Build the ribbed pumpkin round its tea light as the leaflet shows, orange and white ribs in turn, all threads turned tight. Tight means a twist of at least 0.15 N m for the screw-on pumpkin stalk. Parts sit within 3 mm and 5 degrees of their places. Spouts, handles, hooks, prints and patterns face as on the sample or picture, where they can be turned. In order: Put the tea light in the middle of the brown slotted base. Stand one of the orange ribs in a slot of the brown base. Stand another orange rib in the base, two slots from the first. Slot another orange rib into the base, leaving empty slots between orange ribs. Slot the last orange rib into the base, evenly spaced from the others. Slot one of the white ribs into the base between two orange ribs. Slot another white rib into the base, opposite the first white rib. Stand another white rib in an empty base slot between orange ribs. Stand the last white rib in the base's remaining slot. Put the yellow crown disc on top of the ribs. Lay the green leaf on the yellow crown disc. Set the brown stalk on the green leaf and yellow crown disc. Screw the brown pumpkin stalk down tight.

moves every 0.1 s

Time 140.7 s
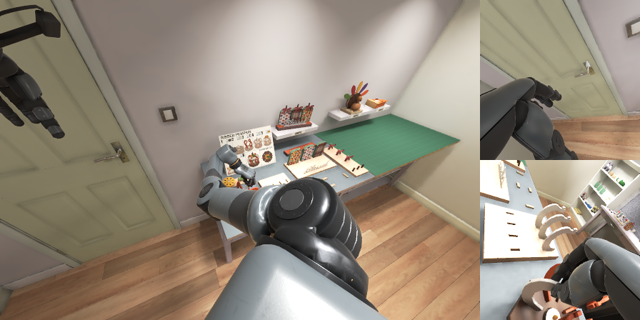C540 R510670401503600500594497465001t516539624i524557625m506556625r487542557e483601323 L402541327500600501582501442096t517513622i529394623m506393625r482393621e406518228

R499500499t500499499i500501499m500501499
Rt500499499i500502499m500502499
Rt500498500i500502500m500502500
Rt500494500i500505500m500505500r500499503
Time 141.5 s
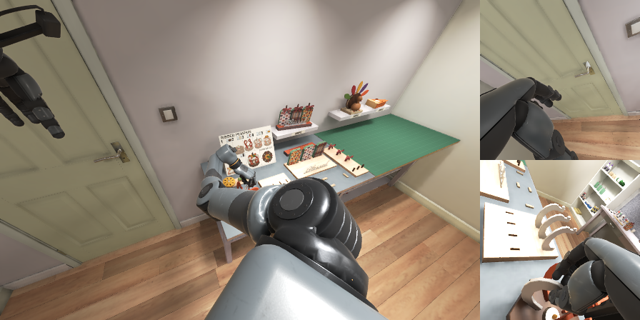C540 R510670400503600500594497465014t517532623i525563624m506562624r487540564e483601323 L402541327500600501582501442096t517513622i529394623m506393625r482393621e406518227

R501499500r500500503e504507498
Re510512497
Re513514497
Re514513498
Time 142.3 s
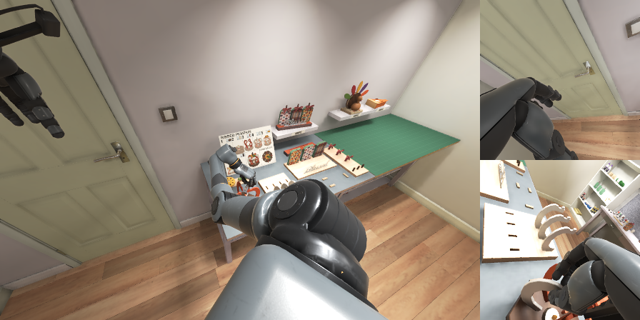C540 R510669400503600500594497465014t517531623i525562624m506562624r487540566e492610321 L402541327500600501582501442096t517513622i529394623m506393625r482393621e406518227

hold
R501500500
hold
hold
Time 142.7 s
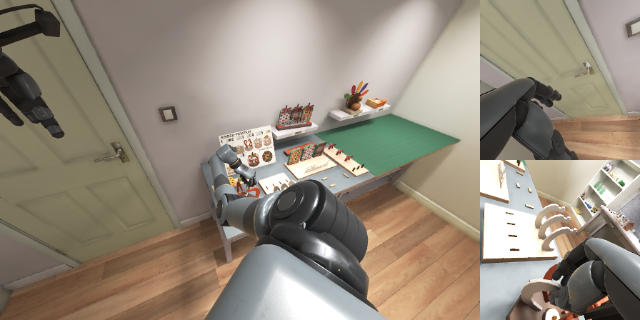C540 R510669400503600500594497465014t517531623i525562624m506562624r487540566e495611321 L402541327500600501582501442096t517513622i529394623m506393625r482393621e406518227

R500495500e503502499
R502490500t500497500i500503500m500503500
R509485500500497500500
R518482500500494500500i500502500
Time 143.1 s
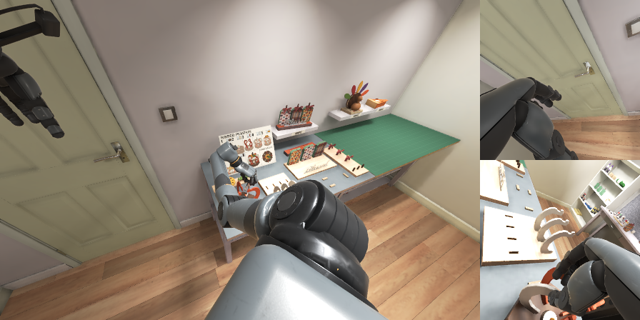C540 R511665400503600500594497467018t517529623i525565624m506564624r487540566e496612320 L402541327500600501582500442096t517513622i529394623m506393625r482393621e406518227

R532485500500489500500
R544490501500485501500
R553495501500482501500
R557496501500481500500
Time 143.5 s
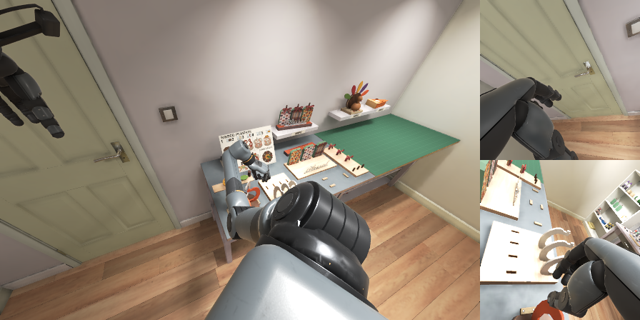C540 R528661401501600500599499487020t517528623i525565625m506565624r487540566e504620315 L402541327500600501582500442096t517513622i529394623m506393625r482393621e406518228

R559498501500481500500
R558501501500481500500
R556503501500481500500
R555505500500481500500
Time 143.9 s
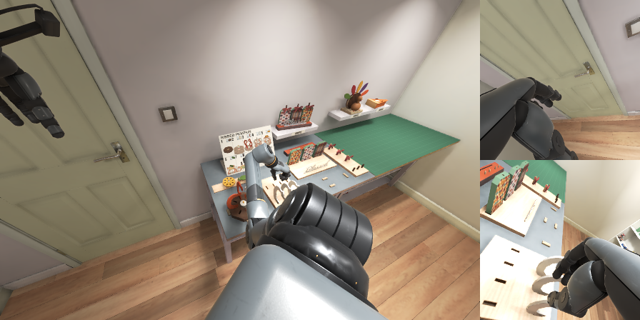C540 R553661402501600500599499516020t517528623i525565625m506565624r487540566e518626309 L402541327500600501582500442096t517513622i529394623m506393625r482393621e406518227

R550506501500482501500
R545506501500485501500
R531504501500490500500
R517503500500494500500
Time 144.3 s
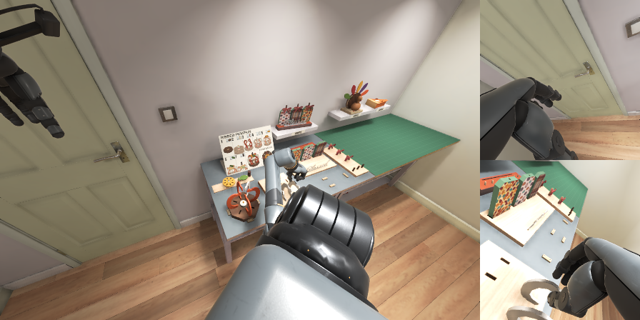C540 R571663402500600500593500537020t517528623i525565625m506565624r487540566e529627306 L402541327500600501582501442096t517513622i529394623m506393625r482393621e406518228

R506501500
hold
hold
hold
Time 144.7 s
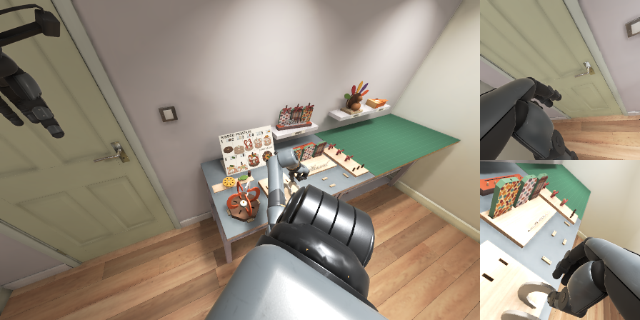C540 R574664402500600500592500540020t517528623i525565625m506565624r487540566e531627305 L402541327500600501582500442096t517513622i529394623m506393625r482393621e406518227

R501505501
R501509502t500503500i500498500m500498500
R501511501t500505500i500496500m500496500
R500512501t500505500i500495500m500496500
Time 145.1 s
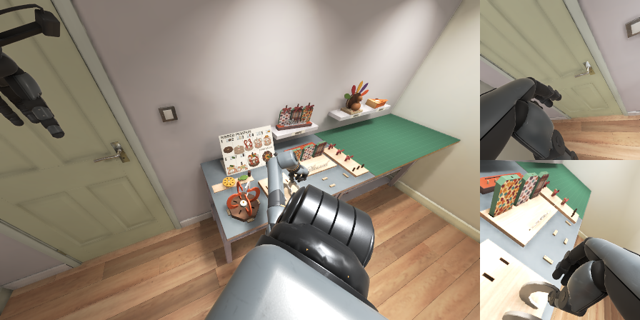C540 R574667403500600500592500539016t517531624i525563625m506563624r487540566e531627306 L402541327500600501582501442096t517513622i529394623m506393625r482393621e406518227

R500510500t500504500i500495500m500495500
R500507500t500504500i500495500m500495500
R500505500t500504500i500495500m500495500
R500503500t500504500i500495500m500495500
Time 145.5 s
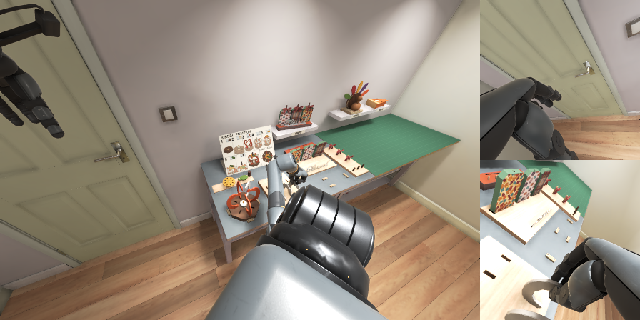C540 R574670403500600500592500539005t517536624i524557625m506557624r487540566e531627306 L402541327500600501582501442096t517513622i529394623m506393625r482393621e406518228

Ri500495500m500495500
Rt501507498i500496499m500497499
Rt503523490i499490495m500492494r500501498
Rt505536481i499484491m500486490r500500497
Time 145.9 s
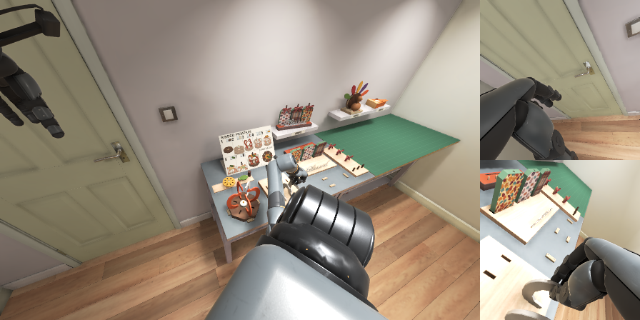C540 R574671403500600500592500539001t517537623i524555625m506555624r487540566e531627306 L402541327500600501582501442096t517513622i529394623m506393625r482393621e406518228

Rt506537479i498481491m500483490r500500497
Ri498480490r500500497
Rm500482490r500500497
R500498500i498479490r500500497
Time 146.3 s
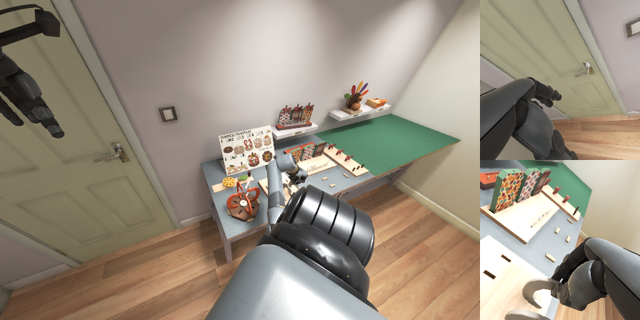C540 R574671403500600500592500539000t517540623i524556624m506555624r487540562e531627305 L402541327500600501582501442096t517513622i529394623m506393625r482393621e406518227

R500493500r500500497
R500485500
R499476500500497500500t506535481r500501497
R499465499500492500500
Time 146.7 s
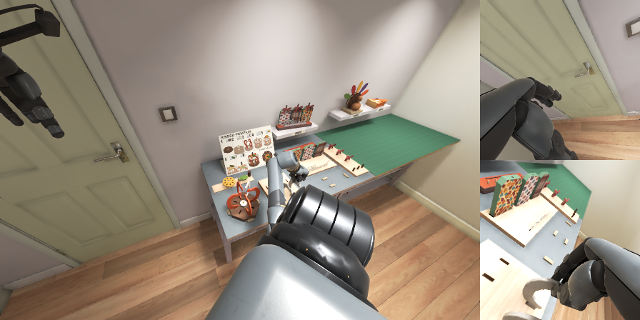C540 R574665403500600500591500541000t517540623i524556625m506555624r487541559e531627305 L402541327500600501582500442096t517513622i529394623m506393625r482393621e406518227

R500458499500484500500
R501456499500476500500r500501499
R500456499500470500500
R496458498500468500500e522499493
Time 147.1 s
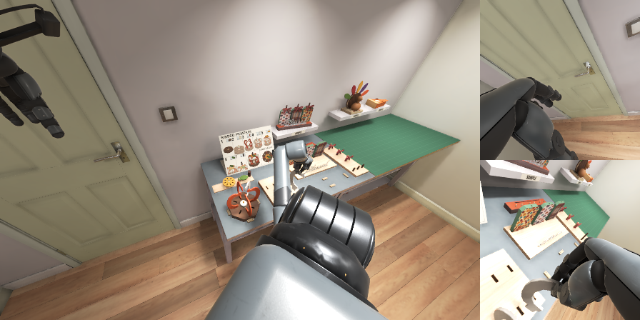C540 R573646403500600501573499568000t517540623i524556625m506555624r487542557e536628303 L402541327500600501582500442096t517513622i529394623m506393625r482393621e406518228

R486463494500467500500e520500489
R470471488501466500500
R456480482501466500500
R448486478500467500500
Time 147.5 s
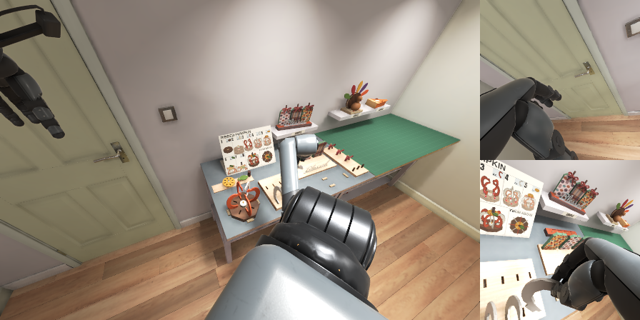C540 R562634398501600503532497595000t517540623i524556625m506555624r487542557e541629297 L402541327500600500582501442096t517513622i529394623m506393625r482393621e406518227

R443488476500467500500
R441490476500466501500
R441492477500466501500e513500483
R443496478500467501500e536494484
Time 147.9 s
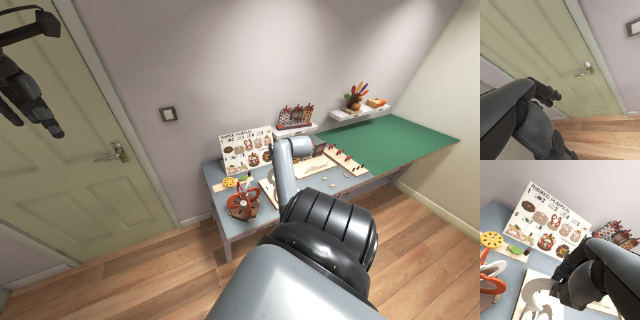C540 R537629388500600504482496598000t517540623i524556625m506555624r487542557e543630289 L402541327500600501582500442096t517513622i529394623m506393625r482393621e406518228

R443500477500467501500e546488488
R442503475499466501500e531490495
R442506476499466502500e512495501
R442509478499466502500e502499506
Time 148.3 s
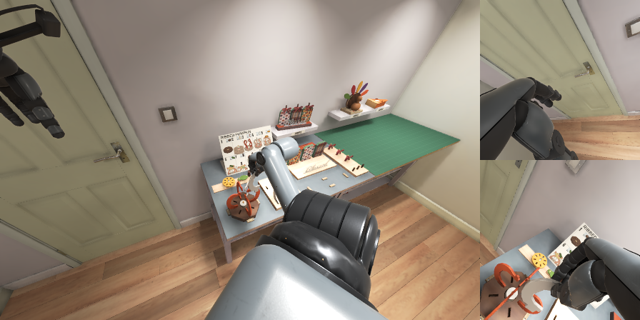C540 R512630377498600504437496577000t517540623i524556625m506555624r487542557e556626286 L402541327500600501582501442096t517513622i529394623m506393625r482393621e406518228

R452518482499470501500
R468532489500474501500
R484545494500478501500
R495554498499483501500
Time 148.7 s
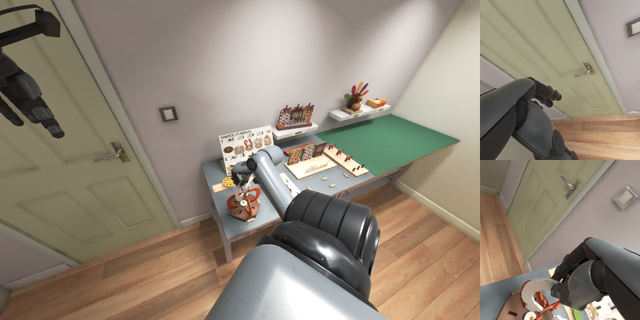C540 R498642371497600503411496546000t517540623i524556625m506555624r487542557e558626286 L402541327500600501582500442096t517513622i529394623m506393625r482393621e407518227

R500553500499488501500
R501544500500493501500
R500533499e496502494
R500521499500499500500e495502495
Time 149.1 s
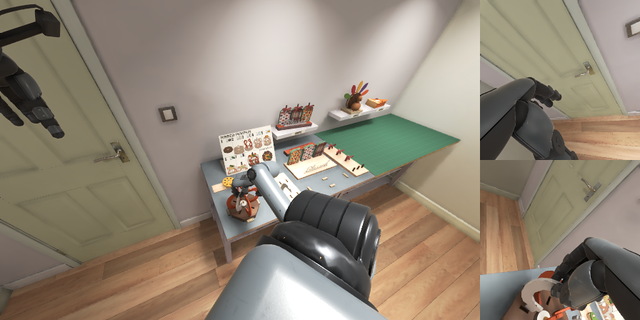C540 R498661371495600501406495535000t517540623i524556625m506555624r487542557e557626284 L402541327500600501582501442096t517513622i529394623m506393625r482393621e406518227

R500511500
hold
R501501500
hold
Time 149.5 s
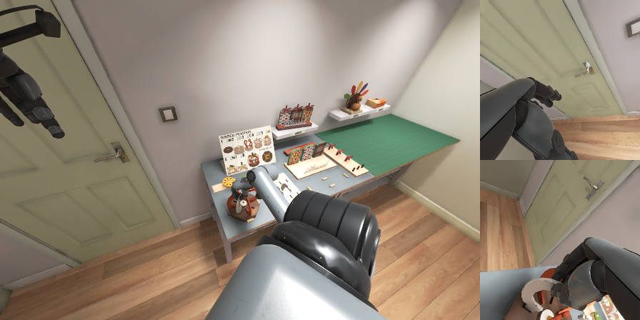C540 R498664371495600501406495535000t517540623i524556625m506555624r487542557e557626284 L402541327500600501582501442096t517513622i529394623m506393625r482393621e406518228

hold
R499500499
R499501498500499500500
R499503498
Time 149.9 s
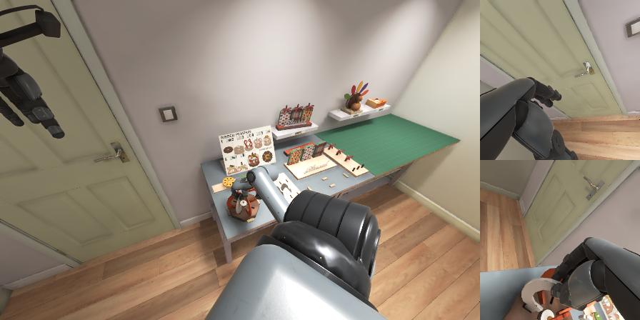C540 R498664371495600501406495534000t517540623i524556625m506555624r487542557e557626284 L402541327500600501582500442096t517513622i529394623m506393625r482393621e406518227

R500504499
R500505499
R500505499
R499505500
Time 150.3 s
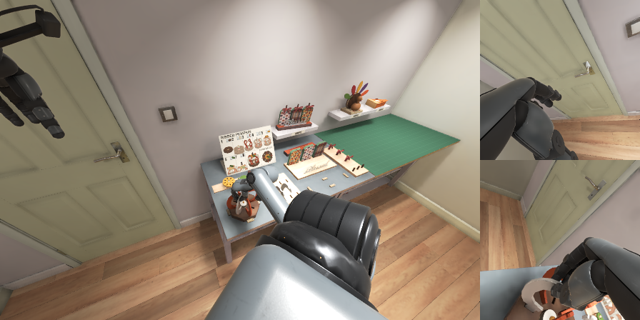C540 R497666371495600501406495534000t517540623i524556625m506555624r487542557e557626283 L402541327500600501582501442096t517513622i529394623m506393625r482393621e406518227

R500506500
R501508500
R501510500
R501511500
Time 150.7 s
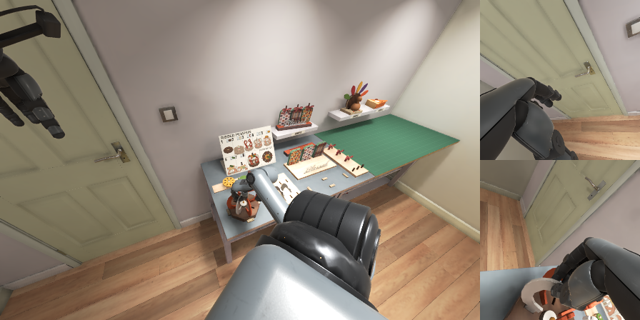C540 R497667371495600502406494534000t517540623i524556625m506555624r487542557e557626284 L402541327500600501582501442096t517513622i529394623m506393625r482393621e406518228

R501513500t506534481i498478489r500501500
R501512501
R501512501
R501511500
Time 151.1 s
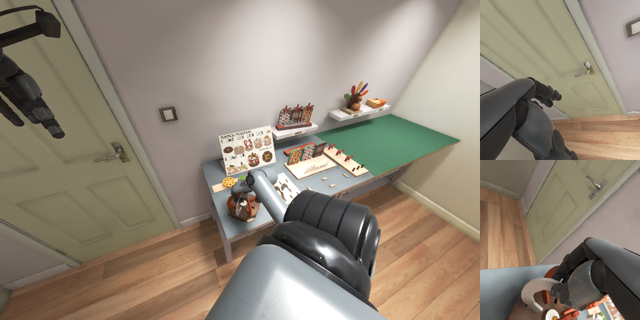C540 R497669371495600502406495534000t517540623i524556624m506555624r486543557e556626283 L402541327500600501582501442096t517513622i529394623m506393625r482393621e406518228

R501510500
R501511500
R501511500
R501512500
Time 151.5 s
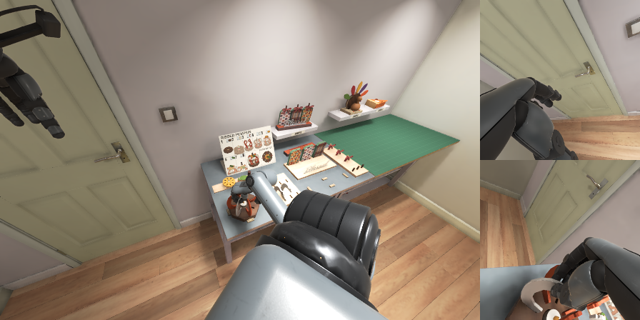C540 R497671372495600502406494534000t517540622i524556624m506555624r486543557e556626284 L402541327500600501582501442096t517513622i529394623m506393625r482393621e406518228

R501512500499500499500t506535480i498480490e504499501
R502511500e508497502
R502508500e509497502
R502506500e507497502
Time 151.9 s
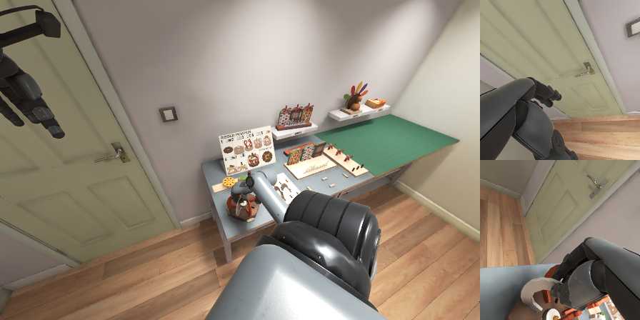C540 R497671372495600503406495534000t517540622i524556624m506555624r486543557e559625285 L402541327500600501582501442096t517513622i529394623m506393625r482393621e406518228

R501504500
R501502500
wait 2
R501501500t505530484i499482492m500485492
R501500500t502514495i499492497m500493497
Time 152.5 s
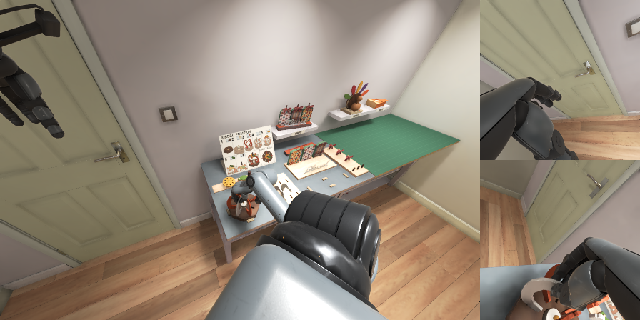C540 R497670371495600502406495534000t517540622i524556624m506555624r486543557e560625285 L402541327500600501582501442096t517513622i529394623m506393625r482393621e406518228

R500499500t500499500i500501500m500501500
R500498500t500499500i500501500
R500494499t500499500i500502500m500501500
R501488500500499500500t500501500i500500499
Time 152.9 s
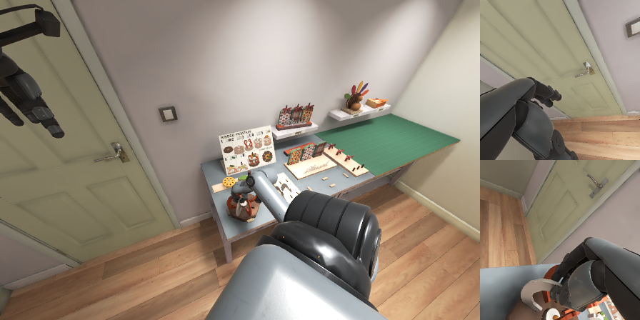C540 R497669370496600501406495534004t517537623i525558625m506558625r486543557e560625284 L402541327500600501582500442096t517513622i529394623m506393625r482393621e406518227

R508482503500496500500t500499499i500502499m500502499
R519480507500492500500t500492500i501507500m500508500r500499503
R534484513500487499500m500507500r500499505
R547490518500481499500r500499505
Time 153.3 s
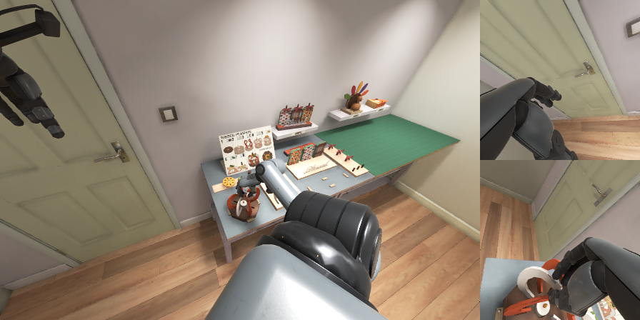C540 R508662375497600501402496519017t517530623i525564624m506564624r487542560e566621290 L402541327500600501582501442096t517513622i529394623m506393625r482393621e406518228

R554494521499478499500r500499505e519481531
R557497522499477499500r500499505e514481533
R556501522500477498500r500499504
R555504521500477498500
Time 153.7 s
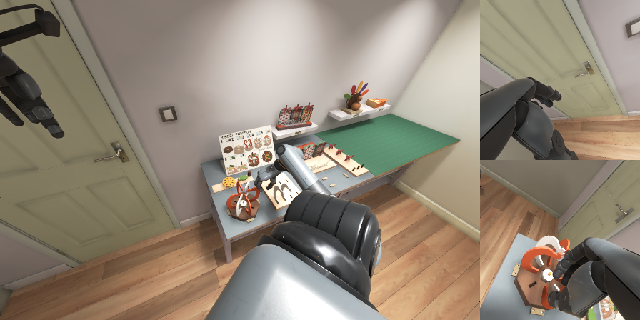C540 R532661384498600500401498485019t517529623i525565624m506565624r487541566e573613303 L402541327500600501582501442096t517513622i529394623m506393625r482393621e406518227

R552505520500479498500
R545506518501482498500
R532506512500487499500
R518504506500492499500
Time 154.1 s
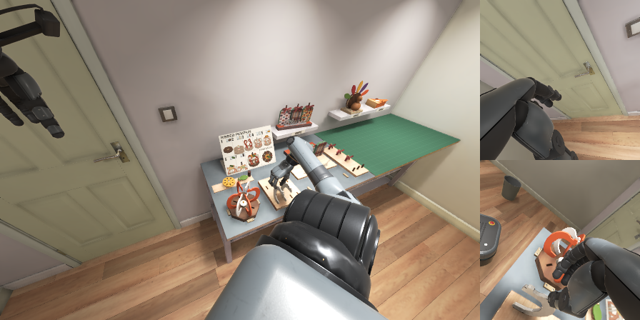C540 R549664391499600500407499462019t517529623i525565624m506565624r487541566e573604316 L402541327500600501582501442096t517513622i529394623m506393625r482393621e406518227

R508502502
hold
hold
hold
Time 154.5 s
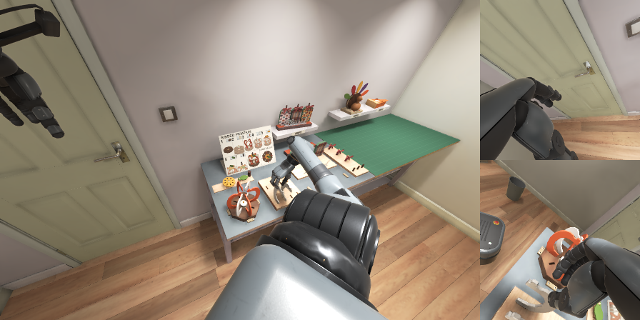C540 R550664392500600500408500460019t517529623i525565624m506565624r487541566e573603318 L402541327500600501582501442096t517513622i529394623m506393625r482393621e406518228

hold
hold
R501504500
R503508500t500501500i500498500m500498500
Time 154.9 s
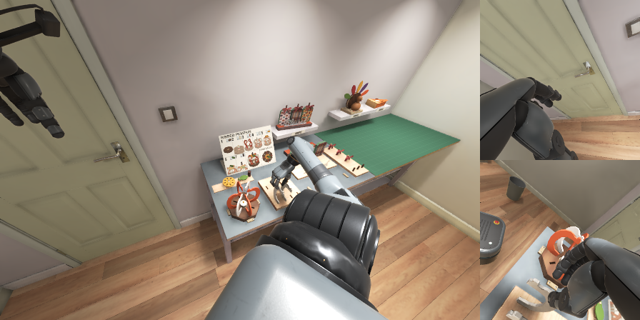C540 R551665391500600500408500460019t517529623i525565624m506565624r487541566e573603318 L402541327500600501582501442096t517513622i529394623m506393625r482393621e406518227

R503512500t501503500i500499500m500499500
R502513500t501512497i500494498m500495498r500500498
R501511500t500503500i500496500m500496500r500500501
R500508500t500501501m500497501
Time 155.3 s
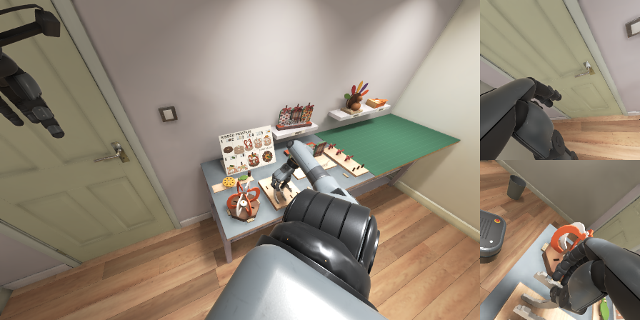C540 R551670392500600500408500461008t517535622i525560624m506560624r487541566e571604319 L402541327500600501582501442096t517513622i529394623m506393625r482393621e406518227

R500505500t500498502i500499501m500498501
R500503499t500501501i500496501m500496501
Rt500504500i500496500m500495500
Rt500505500i499494500m500495500
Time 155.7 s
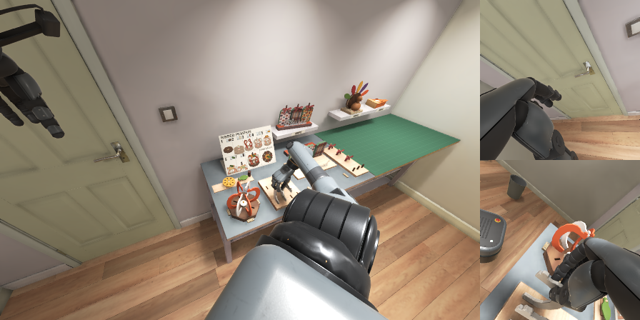C540 R551671391500600500408500461004t517536624i524557625m506556625r487541567e570604319 L402541327500600501582501442096t517513622i529394623m506393625r482393621e406518228

R500500500t500505500i499494500m500494500
Rt501514495i499492497m500494496r500500498
Rt504528487i499486493m500488492r500500497
R500500500t506539477i499481489m500483488
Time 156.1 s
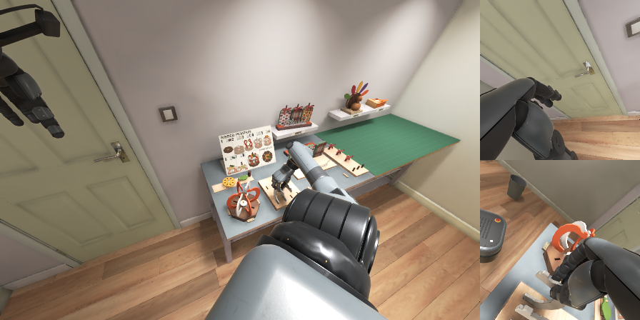C540 R551671391500600500408500461000t517538623i524555625m506554624r487541565e570604319 L402541327500600501582501442096t517513622i529394623m506393625r482393621e406518228

R500497500t506537479r500500497
R500490500t506537479i498479490m500481489r500500497
R500482500r500500497
R500471500500504500500r500500497
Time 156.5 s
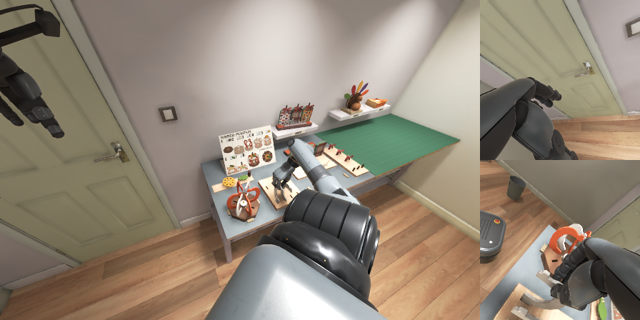C540 R551666391500600500408500461000t517539623i524555625m506554624r487541561e572604318 L402541327500600501582500442096t517513622i529394623m506393625r482393621e406518227

R500463499500510500500
R498463498500518500500t506536480r500500497
R495467497500525501500
R490478497500530501500
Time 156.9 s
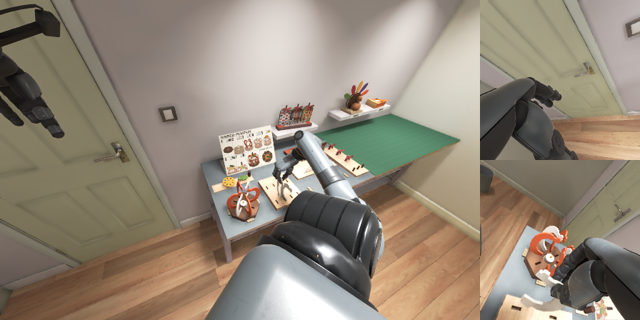C540 R550651391500600501400500490000t517539623i524555625m506554624r487541558e577604311 L402541327500600500582500442096t517513622i529394623m506393625r482393621e406518228

R485490495500532501500r500501498
R481498494500533501500
R480500494500533501500
R480501493500533501500
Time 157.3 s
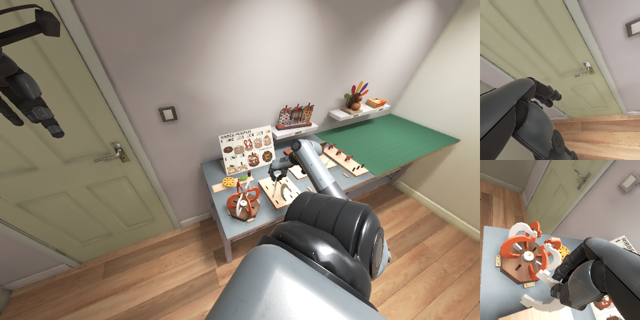C540 R542650389499600501408499538000t517539623i524555625m506554624r487542557e577611297 L402541327500600500582500442096t517513622i529394623m506393625r482393621e406518227

R479502492501534501500
R479502492501534501500e480520469
R479502493500533501500e474521473
R478503494500533500500
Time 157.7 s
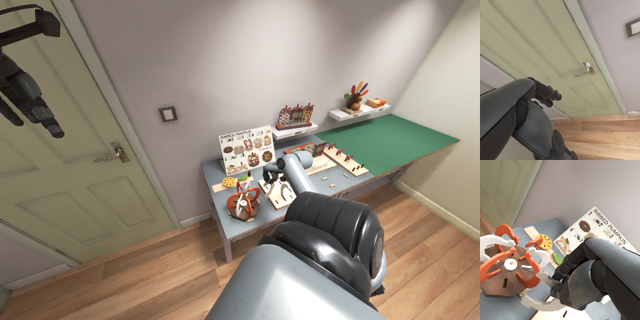C540 R533651386498600501437498578000t517539623i524555625m506554624r487542557e569620284 L402541327500600501582501442096t517513622i529394623m506393625r482393621e406518228

R479504494501533500500e473516478
R479505493501533500500e484508482
R480505493501533500500e492504489
R480505493501533500500e493503496
